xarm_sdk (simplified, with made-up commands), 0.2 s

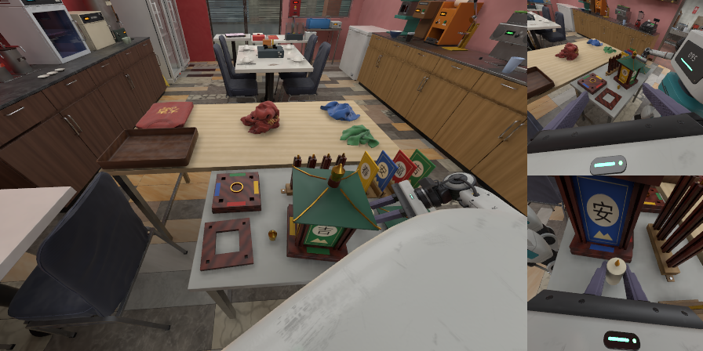R 253 -510 67, 45 59 -67, 80 -60 1, 36. L 415 236 436, 5 -90 -44, -94 -20 29, 128. Base. Head -32 45. Camera 139 -43 609, 60 -37 -71, -53 -85 0
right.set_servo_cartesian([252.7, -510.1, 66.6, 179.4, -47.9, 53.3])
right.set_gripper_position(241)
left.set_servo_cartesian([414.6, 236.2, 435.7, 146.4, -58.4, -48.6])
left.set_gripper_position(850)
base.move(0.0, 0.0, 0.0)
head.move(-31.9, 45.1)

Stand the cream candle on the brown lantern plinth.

right.set_servo_cartesian([266.6, -520.0, 104.5, 179.5, -48.1, 53.3])
right.set_gripper_position(174)
left.set_servo_cartesian([414.7, 236.3, 435.7, 146.4, -58.4, -48.6])
base.move(-0.3, 0.0, 0.0)
head.move(-31.7, 45.1)
